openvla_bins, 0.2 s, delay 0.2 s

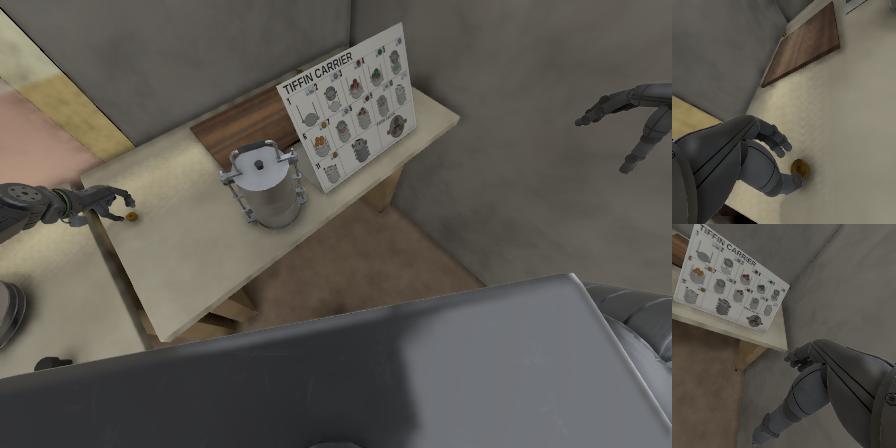R 411 -125 378, 0 46 89, -17 -87 45, 81, tips 13 -11 103, 18 89 104, 3 90 105, -11 90 102, -24 88 86. L -569 -35 665, 0 45 89, -19 88 -44, 30, tips 13 -18 105, 20 -61 105, 5 -61 106, -8 -34 56, -18 -33 50. Base. Camera 615, 0 -46 -89

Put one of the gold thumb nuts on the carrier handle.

128 128 128 128 128 128 255 128 128 128 128 128 128 128 128 128 128 128 128 128 128 128 128 130 132 128 128 128 107 128 128 128 128 128 128 128 128 128 128 128 128 128 128 128 128 128 128
